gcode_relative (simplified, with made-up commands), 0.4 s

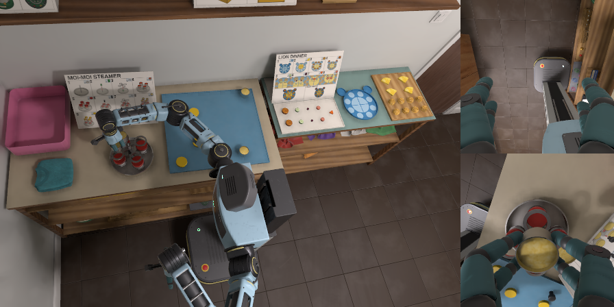R 513 -419 217, -1 0 -100, 47 -88 0, 34, tips 19 -25 130, 19 25 130, -19 25 131, -19 -25 130. L 327 178 348, 0 0 -100, 0 -100 0, 112, tips 19 66 131, 19 -66 131, -19 -66 131, -19 66 131. Base. Camera 323 321 1607, -21 -40 -89, -97 21 14

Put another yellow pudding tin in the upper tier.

T1 G91 G1 X4.6 Y2.3 Z-33.7 A0.2 B-0.1 C0.0 S19.5
T2 G91 G1 X0.3 Y-0.1 Z-0.1
